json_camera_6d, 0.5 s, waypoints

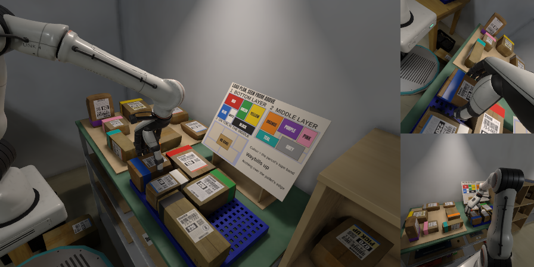R -186 99 812, 3 94 35, -64 -25 72, 114, tips 21 -2 176, 30 134 178, 6 134 178, -18 135 172, -39 133 153. Base. Camera 625, 8 -86 -51
{"arm": {"position": [-0.186, 0.099, 0.812], "rotation": [-0.765, 0.245, -0.596, -0.643, -0.246, 0.725], "gripper": 0.114, "thumb": [0.021, -0.002, 0.176], "index": [0.030, 0.134, 0.178], "middle": [0.006, 0.134, 0.178], "ring": [-0.018, 0.135, 0.172], "little": [-0.039, 0.133, 0.153]}, "base": [0.000, 0.000, 0.000]}

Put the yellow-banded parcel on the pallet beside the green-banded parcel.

{"arm": {"position": [-0.170, 0.110, 0.796], "rotation": [-0.765, 0.246, -0.595, -0.643, -0.248, 0.724], "gripper": 0.115, "thumb": [0.021, -0.002, 0.177], "index": [0.030, 0.134, 0.178], "middle": [0.006, 0.134, 0.178], "ring": [-0.018, 0.135, 0.172], "little": [-0.040, 0.136, 0.151]}, "base": [0.000, 0.000, 0.000]}
